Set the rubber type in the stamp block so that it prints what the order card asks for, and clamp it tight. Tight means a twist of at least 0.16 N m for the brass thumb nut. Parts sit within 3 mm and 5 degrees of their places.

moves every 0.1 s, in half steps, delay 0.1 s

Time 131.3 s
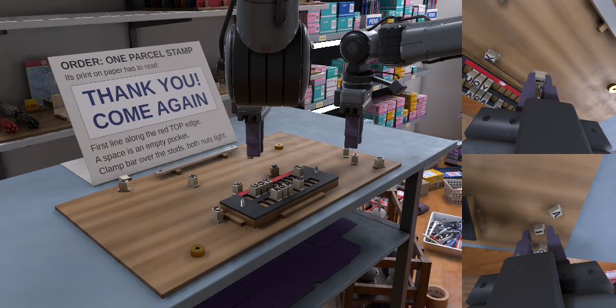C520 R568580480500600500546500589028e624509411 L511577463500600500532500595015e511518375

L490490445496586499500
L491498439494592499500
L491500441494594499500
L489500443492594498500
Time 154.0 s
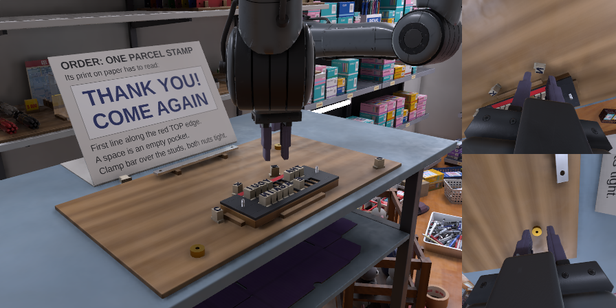C520 R523577506500600500432500574028e589519449 L522580461500600500599500513028e511518372

L500540498
L500528500
L500516502
hold
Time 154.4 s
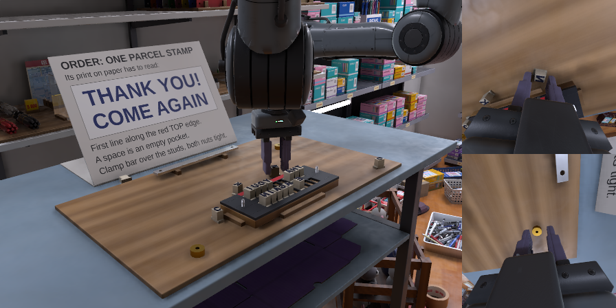C520 R523577506500600500432500574028e589519449 L522589461500600500599500517028e511518373

hold
L500500498500500500472
hold
hold
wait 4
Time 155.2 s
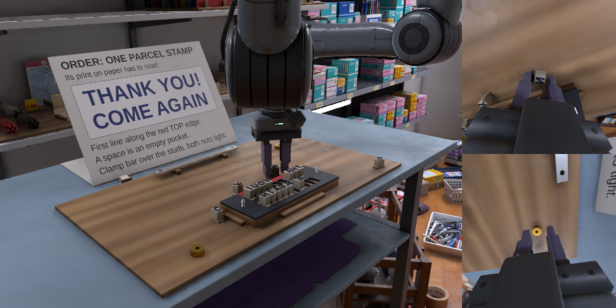C520 R523577506500600500432500574028e589519449 L522589461500600500599500517028e511518373

hold
hold
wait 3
L500484500
L500468500
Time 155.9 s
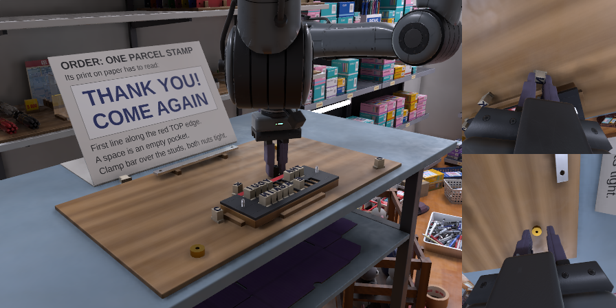C520 R523577506500600500432500574028e589519449 L522589461500600500599500517015e511518373

L500458500
L500454500500502500500
L500458490498518502500
L501466474496538501500
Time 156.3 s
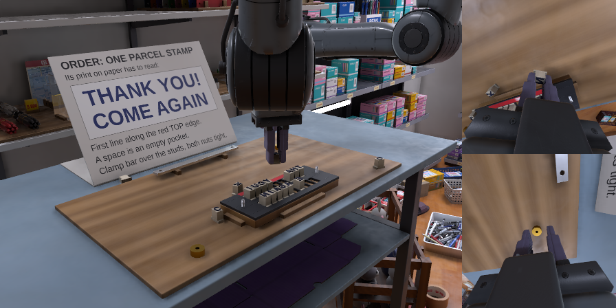C520 R523577506500600500432500574028e589519449 L522581461500600500599500516015e511518371

L500478457492560500500
L500490445490578500500
L501500443490584500500
L501506443488582500500
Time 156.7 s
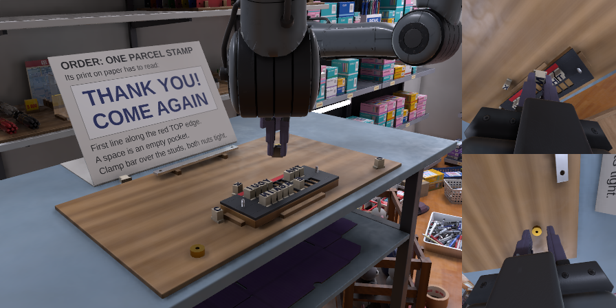C520 R523577506500600500432500574028e589519449 L522575453498600496596500473015e512519366

L499510453490566498500
L500510469492546498500
L501506484496526499500
L501502496498508500500
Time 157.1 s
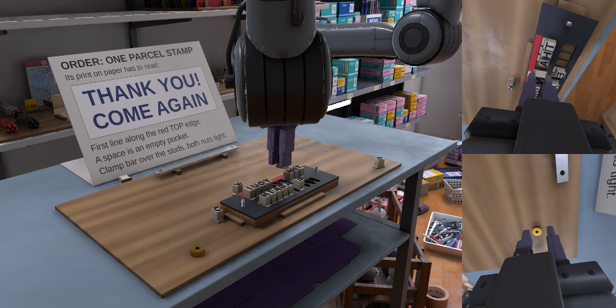C520 R523577506500600500432500574028e589519449 L522577442496599490571496430015e513519360

hold
hold
L500514500
L502528500
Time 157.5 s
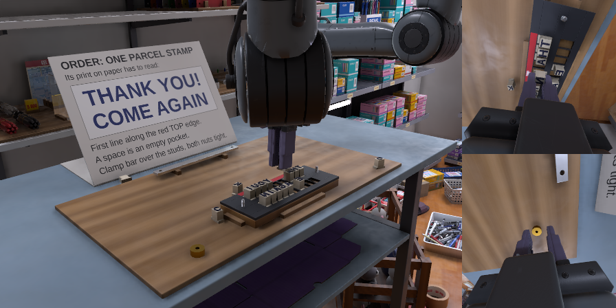C520 R523577506500600500432500574028e589519449 L522577442495599490568495427015e513519360

L500528500
L500520500
L502514500
L502510502
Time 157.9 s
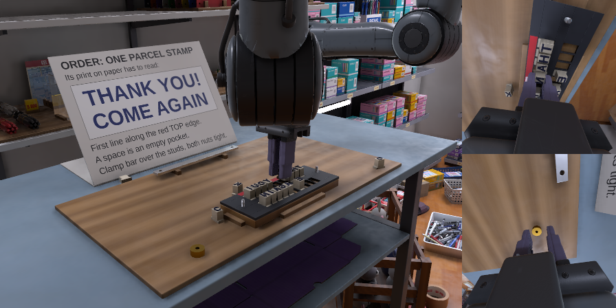C520 R523577506500600500432500574028e589519449 L522583442495599489568495427015e511519360

L501506506
L500502508
L501502504505500497500
L502502502511500496500
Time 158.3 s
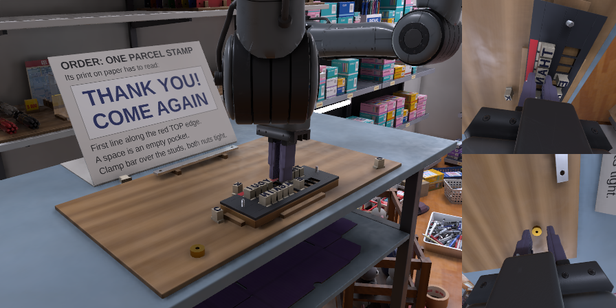C520 R523577506500600500432500574028e589519449 L522584443495599489568495427015e510519362

L500506500515500495500
L500506500516500493500
L500504500
L500502500
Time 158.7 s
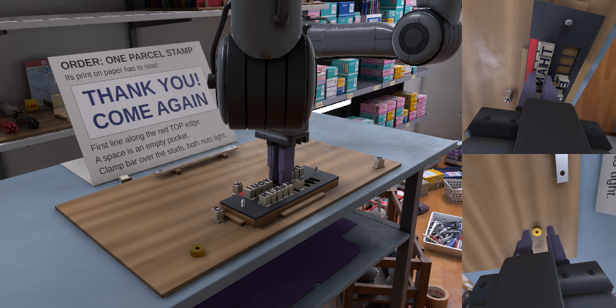C520 R523577506500600500432500574028e589519449 L522585442500600499568499427015e509519356

hold
hold
L500500500502500500513
hold
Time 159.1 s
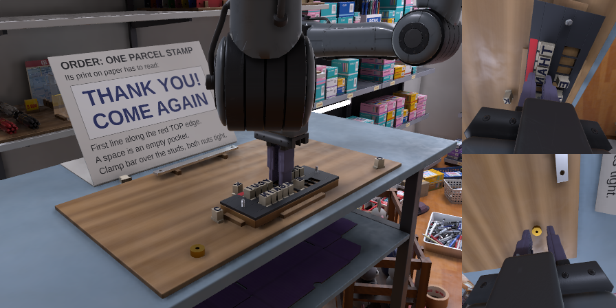C520 R523577506500600500432500574028e589519449 L522585442500600499568500427015e508519356

hold
hold
hold
hold
